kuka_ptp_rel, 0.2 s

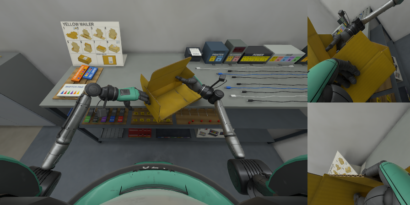R joints 14 16 -1 83 109 -52 10, 547 -130 993, 4 99 17, 100 -2 -8, 0, tips 13 47 121, 23 59 122, 5 63 128, -12 78 122, -26 90 107. L joints 9 27 -14 118 69 -74 -45, 397 72 928, 9 -29 -95, -26 92 -30, 70, tips 15 -5 124, 22 -96 125, 6 -84 126, -11 -83 122, -27 -87 110. Torso joints 313. Base. Head 0 50. Camera 100 1 1360, 60 0 -80, 0 -100 0

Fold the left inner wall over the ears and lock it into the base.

R: PTP_REL {A1 -0.07, A2 0.00, A3 -0.05, A4 0.16, A5 -0.08, A6 0.09, A7 0.06}
L: PTP_REL {A1 3.22, A2 -0.48, A3 -0.19, A4 -5.87, A5 6.88, A6 -2.98, A7 -7.21}
L: GRIP(85.8)
L: SET_index({index_x -0.7, index_y 2.8, index_z 0.8})
L: SET_middle({middle_x -0.8, middle_y -2.0, middle_z -0.4})
L: SET_ring({ring_x -0.4, ring_y -1.8, ring_z -0.5})
